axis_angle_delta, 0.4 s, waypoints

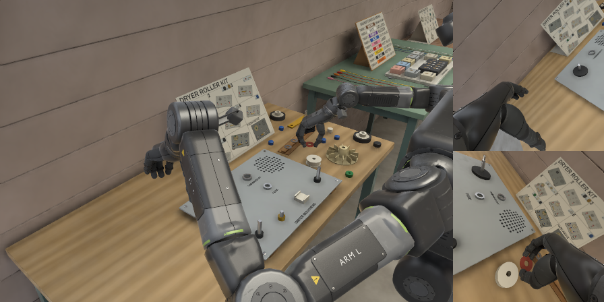R 476 -305 80, 0 0 -100, 88 48 0, 25, tips 15 26 124, 24 65 125, 6 66 125, -10 42 56, -22 42 51. L 438 379 305, 0 0 -100, -97 25 0, 96, tips 15 12 123, 21 -106 124, 4 -106 125, -13 -107 122, -28 -104 102. Base. Camera -49 795 774, 55 -65 -52, -77 -64 -1

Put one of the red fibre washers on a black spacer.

right position: -10.5 12.3 1.8; rotation: 0.01 0.01 1.00 22.6; gripper: 1.0; thumb: 0.2 1.7 -0.4; index: -0.1 -0.7 -0.2; middle: 0.0 -0.9 -0.3; ring: 0.0 0.1 -0.1; little: 0.0 0.0 0.0
left position: 0.0 0.0 0.0; rotation: 0.33 -0.94 0.03 0.1
